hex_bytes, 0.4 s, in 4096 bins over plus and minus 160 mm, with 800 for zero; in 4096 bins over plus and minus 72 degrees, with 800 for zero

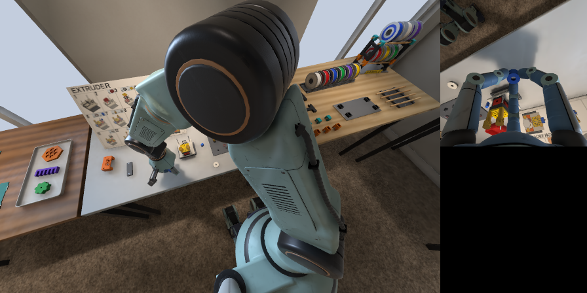R -212 596 222, -1 100 1, -78 -2 62, 18, tips 0 -18 146, 15 9 146, -14 8 146. Base. Head -17 61. Camera 1450, 0 88 48, 100 0 0

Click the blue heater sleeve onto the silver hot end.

3656AA55E803804569F9C800800800800800800800800800800800800800800
